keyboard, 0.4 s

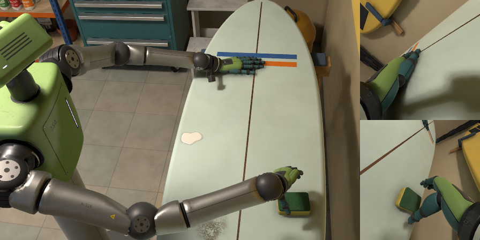R 214 1116 693, 39 92 -7, 21 -1 98, 96, tips 15 -12 123, 21 106 124, 4 106 125, -13 107 122, -28 104 102. L 147 1241 1352, 43 90 7, -89 44 -13, 30, tips 56 -104 75, 27 -144 97, 5 -154 101, -17 -145 97, -39 -122 87. Camera 2075, -8 73 67, 99 10 0

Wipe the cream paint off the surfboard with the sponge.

R> d4 f32 x16 thumb 0 12 1 index 0 -12 1 middle 0 -13 0 ring 0 -13 0 little 0 -9 4 L> f2 x1 ring -1 0 0 little -1 0 -1
